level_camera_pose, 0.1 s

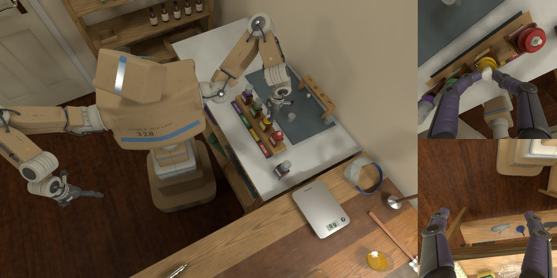R -524 960 190, 0 100 0, 97 0 25, 126, tips 0 -74 146, 0 74 147. L 280 985 593, 0 100 0, -8 0 -100, 13, tips 0 14 145, 0 -15 146. Base. Camera 1145, -1 90 43, 100 1 0
R369740298500600500597500525126t500500500i500500500 L570746398500600500492500400013t500500500i500500500 B500500500

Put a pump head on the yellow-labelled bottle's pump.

L570747398500600500492500400000t500476488i500536479
